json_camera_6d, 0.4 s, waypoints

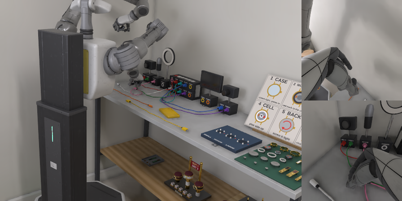R -129 -109 2277, -41 61 68, 77 -16 61, 0, tips 18 43 121, 20 57 122, 7 47 79, -11 44 71. L -190 -449 2104, -17 58 80, 98 0 21, 17, tips 16 -27 122, 17 -73 124, 7 -47 80, -11 -43 71. Base. Camera 655, 6 -95 -32
{"right": {"position": [-0.129, -0.109, 2.277], "rotation": [-0.480, -0.779, 0.403, 0.773, -0.158, 0.614], "gripper": 0.000, "thumb": [0.018, 0.043, 0.121], "index": [0.020, 0.057, 0.122], "middle": [0.007, 0.047, 0.079], "ring": [-0.011, 0.044, 0.071]}, "left": {"position": [-0.190, -0.449, 2.104], "rotation": [-0.123, -0.816, 0.565, 0.978, -0.004, 0.207], "gripper": 0.017, "thumb": [0.016, -0.027, 0.122], "index": [0.017, -0.073, 0.124], "middle": [0.007, -0.047, 0.080], "ring": [-0.011, -0.043, 0.071]}, "base": [0.000, 0.000, 0.000]}

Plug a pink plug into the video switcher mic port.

{"right": {"position": [-0.130, -0.092, 2.283], "rotation": [-0.479, -0.781, 0.402, 0.774, -0.159, 0.614], "gripper": 0.000, "thumb": [0.018, 0.042, 0.122], "index": [0.019, 0.061, 0.124], "middle": [0.007, 0.047, 0.081], "ring": [-0.011, 0.044, 0.072]}, "left": {"position": [-0.190, -0.449, 2.104], "rotation": [-0.122, -0.816, 0.566, 0.978, -0.003, 0.207], "gripper": 0.016, "thumb": [0.016, -0.027, 0.122], "index": [0.017, -0.073, 0.124], "middle": [0.007, -0.047, 0.080], "ring": [-0.011, -0.043, 0.071]}, "base": [0.000, 0.000, 0.000]}
